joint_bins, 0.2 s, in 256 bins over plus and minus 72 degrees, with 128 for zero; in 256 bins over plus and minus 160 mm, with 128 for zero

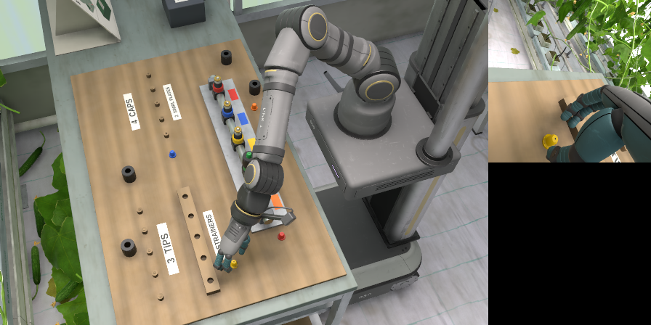R joints 13 43 58 102 -78 31 57, 495 286 46, 0 1 -100, 86 51 0, 35, tips 12 15 104, 20 62 105, 5 63 105. Torso joints 511. Base. Camera 626 767 1135, -17 -54 -82, -95 30 0

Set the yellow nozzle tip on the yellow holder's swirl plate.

127 128 127 128 126 127 129 81 128 132 128 128 124 128 128 124 128 128 128 128 128
